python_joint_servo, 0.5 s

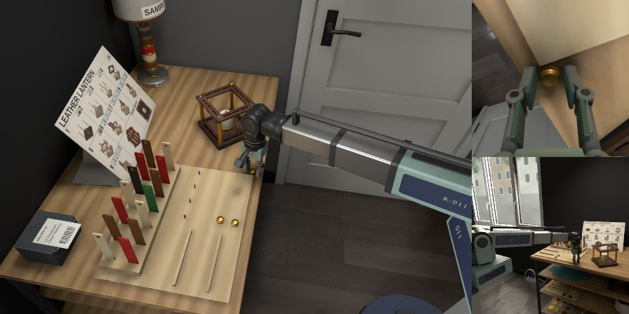R joints 26 81 125 125 0 -81 -96, 680 -308 17, 0 0 -100, 94 -33 0, 32. Torso joints 626. Base. Camera 604 458 917, 12 -66 -74, -98 -19 1
arm.servo_j([0.454, 1.413, 0.125, 0.125, -0.002, -1.412, -1.683])
arm.gripper.move(0.032)
torso.move(0.626)
base.move(0.000, 0.000, 0.000)

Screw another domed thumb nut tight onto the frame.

arm.servo_j([0.457, 1.441, 0.125, 0.125, -0.002, -1.440, -1.704])
arm.gripper.move(0.012)
